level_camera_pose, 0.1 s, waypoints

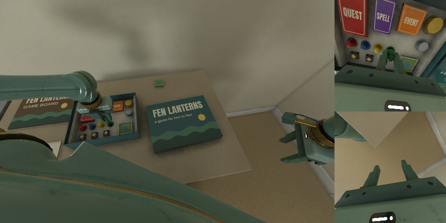R 390 432 121, 1 100 1, 36 -1 93, 60. L -265 498 277, -1 100 1, 98 1 18, 19. Base. Camera 564, 0 85 53, 100 0 0
R598608280501600501536499593060 L434625319499600501598501518019 B500500500

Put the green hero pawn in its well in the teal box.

L434630318499600501599501517000
